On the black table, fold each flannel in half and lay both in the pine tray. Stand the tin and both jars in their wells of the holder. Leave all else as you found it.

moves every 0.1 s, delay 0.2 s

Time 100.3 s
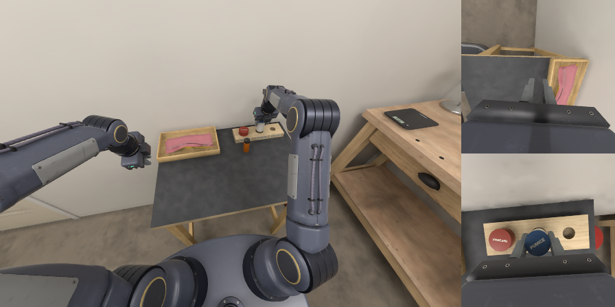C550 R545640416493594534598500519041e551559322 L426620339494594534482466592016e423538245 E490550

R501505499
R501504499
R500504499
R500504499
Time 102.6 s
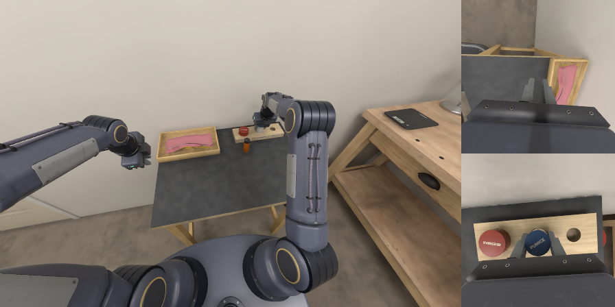C550 R545647417493594534598500519041e551562324 L426620339494594534482466592016e423538245 E490550

hold
hold
R500495498
R500489496
R501477493
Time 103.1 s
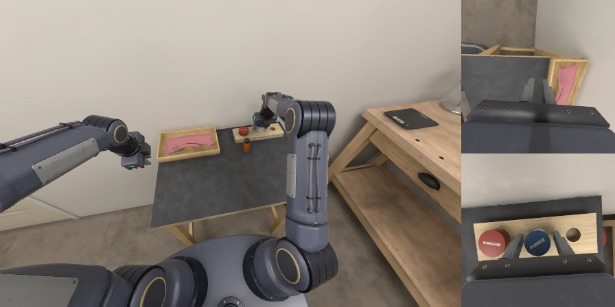C550 R545647417493594534598500519062e551562324 L426620339494594534482466592016e423538245 E490550

R501466489
R499461483
R494464475
R488475466
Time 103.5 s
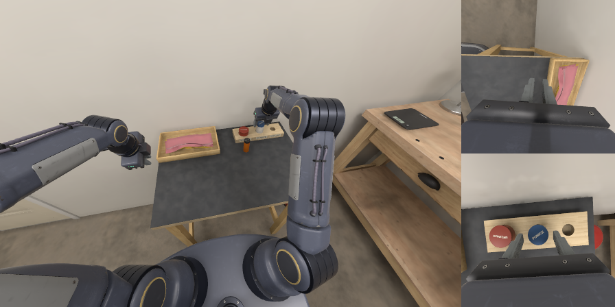C550 R545637414493594534598500519062e552558320 L426620339494594534482466592016e423538245 E490550

R481488459
R475498453
R473502450
R474503451
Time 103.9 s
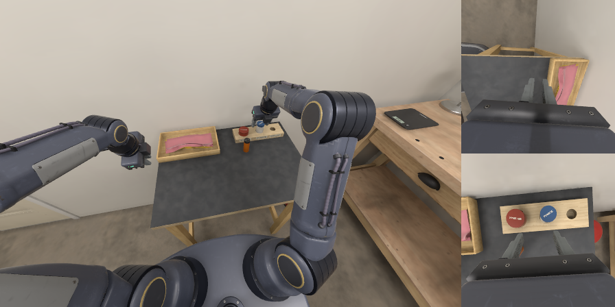C550 R539628399493594534598500519062e552547308 L426620339494594534482466592016e423538245 E490550

R476503455
R481503465
R487502475499500500500
R493501486
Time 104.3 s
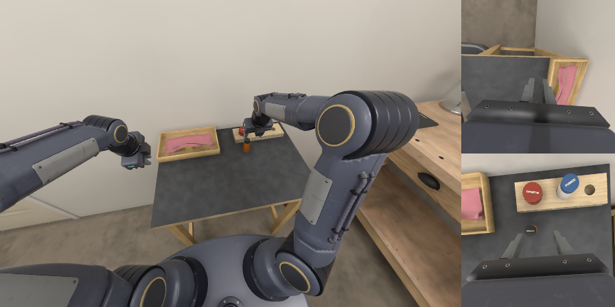C550 R529630381493594534598500519062e552540295 L426620339494594534482466592016e423538246 E490550

R498500495
hold
R500499499
R500499499
hold
